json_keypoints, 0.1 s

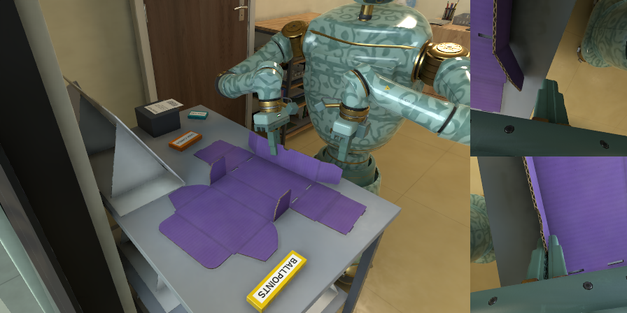R 504 -42 45, 9 26 -96, 100 1 9, 2. L 433 132 66, -1 -1 -100, -100 -1 1, 0. Base. Camera 1159 381 534, -62 -55 -55, -66 75 0
{"right": {"points": [493.7, -73.3, 160.1, 493.0, -42.0, 43.8, 515.4, -41.7, 45.9]}, "left": {"points": [433.7, 132.6, 186.2, 422.7, 131.5, 66.3, 442.7, 131.8, 66.1]}, "base": [0.0, 0.0, 0.000]}

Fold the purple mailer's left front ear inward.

{"right": {"points": [494.7, -73.2, 154.7, 494.8, -41.9, 38.4, 514.7, -41.7, 40.2]}, "left": {"points": [431.9, 131.8, 167.7, 421.4, 130.5, 47.7, 441.4, 130.8, 47.6]}, "base": [-0.1, -0.1, 0.000]}
